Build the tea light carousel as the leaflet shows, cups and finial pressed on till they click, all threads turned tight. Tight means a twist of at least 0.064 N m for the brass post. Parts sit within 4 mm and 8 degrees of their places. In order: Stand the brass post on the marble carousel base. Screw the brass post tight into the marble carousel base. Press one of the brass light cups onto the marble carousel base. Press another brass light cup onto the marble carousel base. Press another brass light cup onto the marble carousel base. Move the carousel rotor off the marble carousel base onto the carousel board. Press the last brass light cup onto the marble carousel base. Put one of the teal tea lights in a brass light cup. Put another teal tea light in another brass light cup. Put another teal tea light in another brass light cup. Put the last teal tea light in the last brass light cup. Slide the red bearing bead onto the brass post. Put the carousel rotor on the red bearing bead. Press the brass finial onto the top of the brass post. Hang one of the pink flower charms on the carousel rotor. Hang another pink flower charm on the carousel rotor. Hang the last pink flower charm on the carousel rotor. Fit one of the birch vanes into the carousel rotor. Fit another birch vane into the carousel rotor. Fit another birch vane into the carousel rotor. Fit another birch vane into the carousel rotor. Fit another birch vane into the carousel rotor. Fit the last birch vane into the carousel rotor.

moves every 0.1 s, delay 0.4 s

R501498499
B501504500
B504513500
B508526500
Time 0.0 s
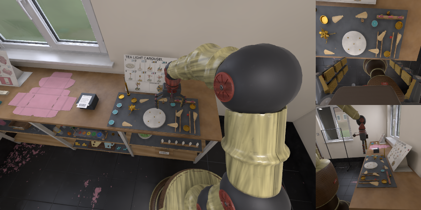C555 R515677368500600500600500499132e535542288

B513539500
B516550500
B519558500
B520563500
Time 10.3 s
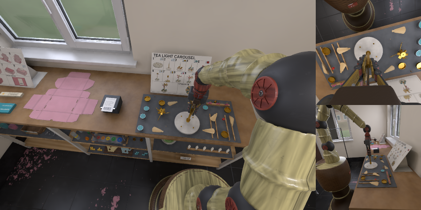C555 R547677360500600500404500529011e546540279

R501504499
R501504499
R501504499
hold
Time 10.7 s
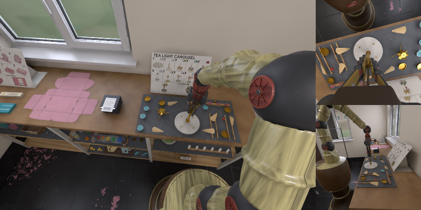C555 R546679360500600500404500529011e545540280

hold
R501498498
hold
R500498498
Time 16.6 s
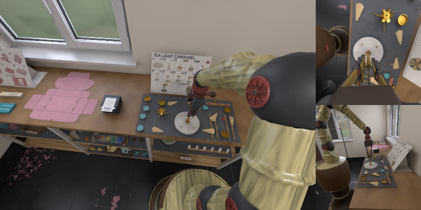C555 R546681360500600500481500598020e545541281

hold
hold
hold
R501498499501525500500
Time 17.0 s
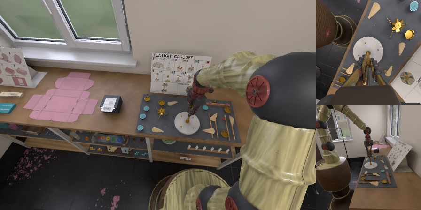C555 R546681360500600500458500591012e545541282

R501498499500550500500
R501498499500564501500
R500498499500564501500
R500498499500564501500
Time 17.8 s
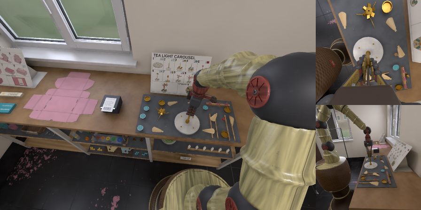C555 R546681360500600500543500590011e545541281

R500498499500565501500
R499498499500565501500
R499498499500564501500
R499498499500564502500
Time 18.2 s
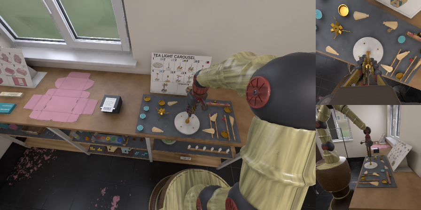C555 R546681360500600501597500523011e545541281

R499498499500565502500
R499498499500565501500
R499498499500565501500
R499498500501565501500
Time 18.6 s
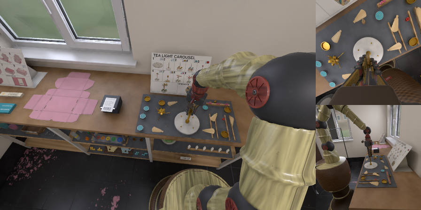C555 R546681360501600500579499438011e545541281

R499498500501565501500
R500498500501564501500
R500498500500564501510
R500498500500565501509
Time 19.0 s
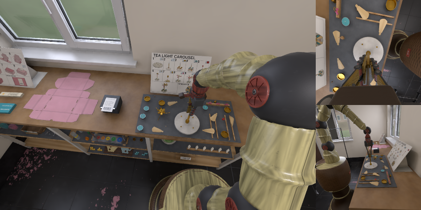C555 R546681360500600500500500400011e545541281

R500498500501557501500
R500498500501515501500
R501498498501469500500
R501498499500441500500
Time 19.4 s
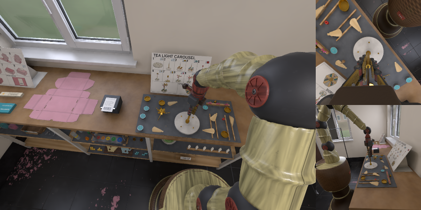C555 R546681360500600499422500437011e545542282

R501498499500435499500
R501499499500435500500
R501499499501435500500
R501499498501436500500
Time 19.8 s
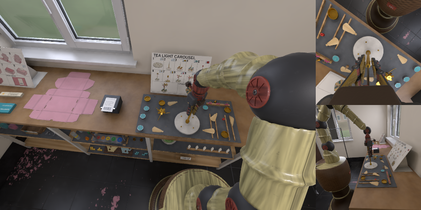C555 R546681360500600501420500441020e545541281

R501498499501436499500
R501498499500435499500
R501499499500435499500
R501499499500435500500
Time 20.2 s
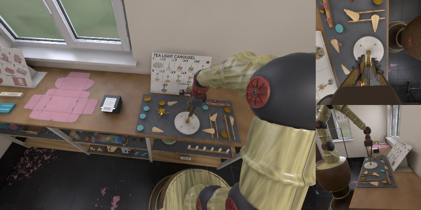C555 R546681360500600501497500400020e545541281

R501499499500436500500
R501498499500436500500
R501499499500435499500
R501499499501435499500
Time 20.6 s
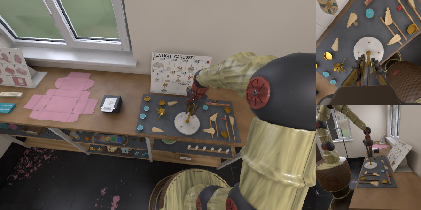C555 R546681360500600500576500435020e545541281

R501499499501435499500
R501498498500436500500
R501498499500436500500
R501498499500436500500
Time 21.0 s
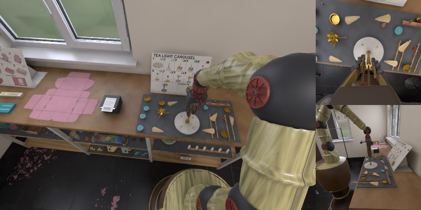C555 R546681360500600500598500519020e545542281

R501499499501435499500
R500499499501435499500
R500499499501435499500
R501498499500436500500
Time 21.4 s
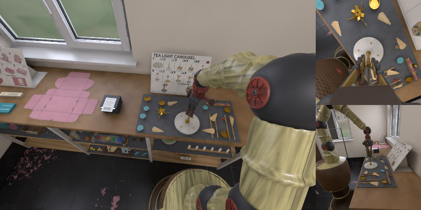C555 R546681360499600500547500588020e545542281

R501498499500436500480
R501498499500436500500
R501499499501439499500
R501499499501460500500
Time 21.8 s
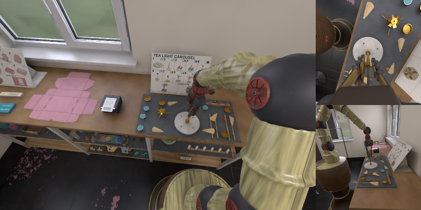C555 R546681360500600501459499591020e545542281

R501499498500483500500
hold
hold
hold
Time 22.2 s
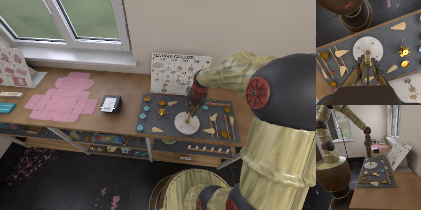C555 R546681360500600500405500530018e545542281

hold
R500498499500525500500
R500498499500550500500
R501498499500564501500
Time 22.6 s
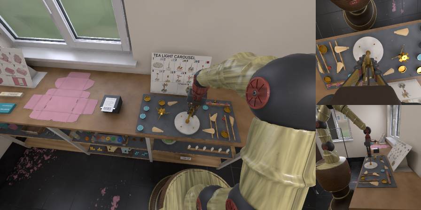C555 R546681360500600500403500524011e545542281

R501498499500565501500
R500498499500565501500
R500498499500564501500
R500498499500564501500
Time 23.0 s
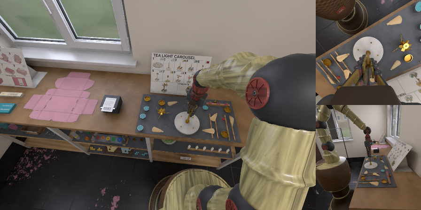C555 R546681360500600500422500562011e545542281

R500498499500565501500
R500498499500565501500
R500498499500565501500
R500498499500564501500
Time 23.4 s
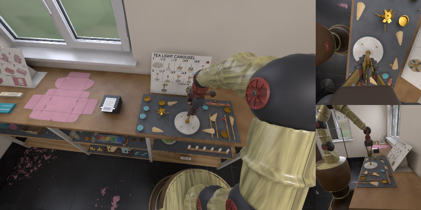C555 R546681360500600500500500600011e545542281

R500498499500564501500
R500498499500565501500
R499498499500565501500e501498505
R499498499500565501500
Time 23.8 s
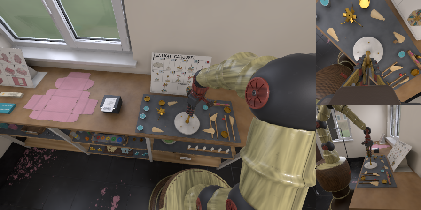C555 R546681360501600500578499562011e545542281

R499498499501564501500
R499498499501565501500
R500498500501565501500
R500498500500565502500
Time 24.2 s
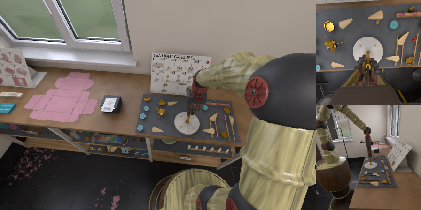C555 R546682360501600500598499478011e545542281

R500497500501564502500
R500497500501564501500
R500497500501565501500
R500497500500565501500
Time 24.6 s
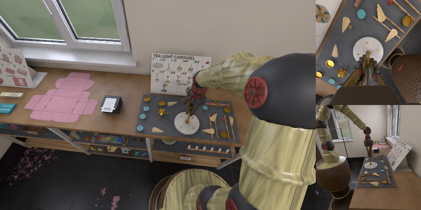C555 R546682360501600500543499410011e545542282

R500497500500565501510
R500497500500564501500
R500497500501556500500
R501497499501515500500
